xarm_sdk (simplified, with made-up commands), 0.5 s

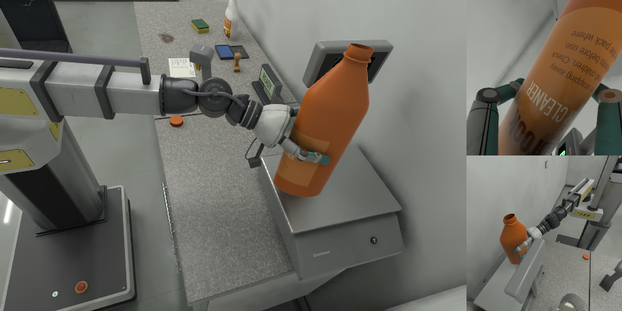R 331 781 267, 52 83 -21, -85 49 -17, 85, tips 0 -41 149, 46 33 146, -45 30 146. Camera 613 447 660, -58 28 -77, 30 95 12
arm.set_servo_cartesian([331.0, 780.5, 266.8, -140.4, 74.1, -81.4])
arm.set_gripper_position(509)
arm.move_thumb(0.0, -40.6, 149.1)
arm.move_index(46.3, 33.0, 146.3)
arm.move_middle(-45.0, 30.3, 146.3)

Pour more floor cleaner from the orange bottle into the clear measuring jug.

arm.set_servo_cartesian([275.8, 678.2, 257.7, -117.0, 57.3, -57.5])
arm.set_gripper_position(422)
arm.move_thumb(0.0, -14.8, 141.5)
arm.move_index(38.5, 18.0, 146.1)
arm.move_middle(-34.1, 9.6, 144.2)
